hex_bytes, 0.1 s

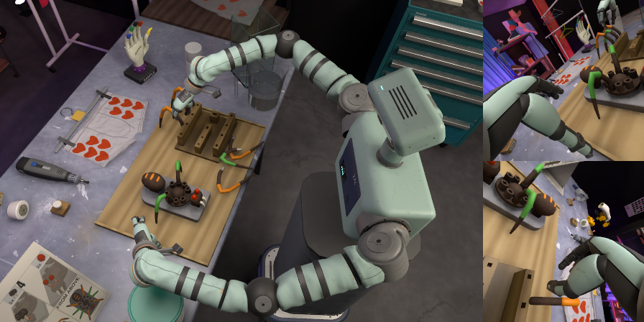R -163 1029 864, -10 99 12, -76 0 -65, 13, tips 13 21 105, 13 57 105, 6 36 62. L -220 1047 429, 7 92 39, 60 28 -75, 81, tips 13 10 103, 18 -89 104, 3 -90 105. Base. Camera 2173, 4 83 55, 100 -5 0

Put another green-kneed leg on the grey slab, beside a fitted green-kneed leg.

76973481C7A67646BCD87800800800800800800800800800800800800800800800000800800800800800800800800800800800800
